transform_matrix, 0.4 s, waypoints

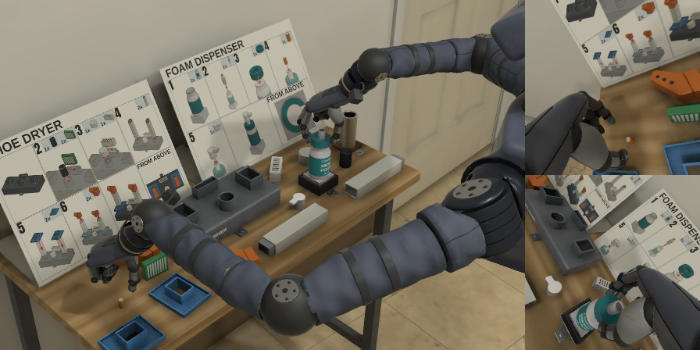R 547 -156 137, 0 0 -100, 97 26 0, 39, tips 14 20 124, 24 73 125, 6 75 125, -10 43 56, -22 42 51. L 688 411 69, -1 0 -100, -99 -15 1, 27, tips 15 -16 125, 16 -74 126, 6 -43 74, -10 -40 66, -21 -39 59. Camera -151 1249 1128, 43 -70 -57, -85 -52 0
right matrix: -0.258 0.966 0.005 0.547 0.966 0.258 0.002 -0.156 0.001 0.005 -1.000 0.137; gripper: 0.039; thumb: 0.014 0.020 0.124; index: 0.024 0.073 0.125; middle: 0.006 0.075 0.125; ring: -0.010 0.043 0.056; little: -0.022 0.042 0.051
left matrix: 0.149 -0.989 -0.006 0.688 -0.989 -0.149 -0.004 0.411 0.003 0.007 -1.000 0.069; gripper: 0.027; thumb: 0.015 -0.016 0.125; index: 0.016 -0.074 0.126; middle: 0.006 -0.043 0.074; ring: -0.010 -0.040 0.066; little: -0.021 -0.039 0.059

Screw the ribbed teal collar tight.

right matrix: 0.561 0.828 -0.003 0.548 0.828 -0.561 0.001 -0.156 -0.001 -0.003 -1.000 0.137; gripper: 0.025; thumb: 0.017 0.038 0.121; index: 0.023 0.065 0.124; middle: 0.006 0.064 0.123; ring: -0.010 0.044 0.056
left matrix: 0.144 -0.990 0.000 0.689 -0.990 -0.144 0.000 0.411 0.000 0.000 -1.000 0.054; gripper: 0.013; thumb: 0.015 -0.024 0.124; index: 0.016 -0.062 0.125; little: -0.021 -0.039 0.060
